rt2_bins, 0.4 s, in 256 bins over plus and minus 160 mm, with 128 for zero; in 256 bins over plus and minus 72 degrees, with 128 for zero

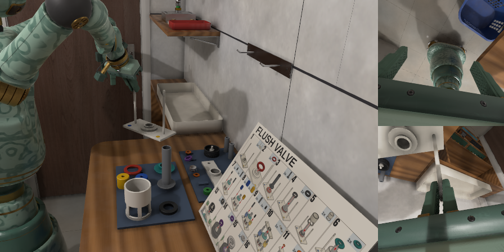R 453 -152 250, 47 27 -84, -50 86 0, 8. L 456 162 201, 0 0 -100, 0 -100 0, 110. Base. Camera 69 -1190 594, 46 79 -40, 87 -49 3

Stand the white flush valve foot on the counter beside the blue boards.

0 135 158 82 128 128 132 255 128 128 128 128 128 128 0 128 128 128
